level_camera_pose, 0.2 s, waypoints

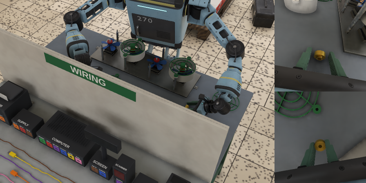R -264 1379 1315, 0 100 0, 39 0 -92, 25. L 289 1427 1232, -74 52 43, 50 0 86, 44. Base. Camera 1445, 1 73 69, 100 -1 0
R434845579500600500539500408025 L572857558426552543550500586044 B500500500

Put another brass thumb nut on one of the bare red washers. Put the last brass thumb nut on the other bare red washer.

R434845579500600500539500408017 L572856558429557541550500586044
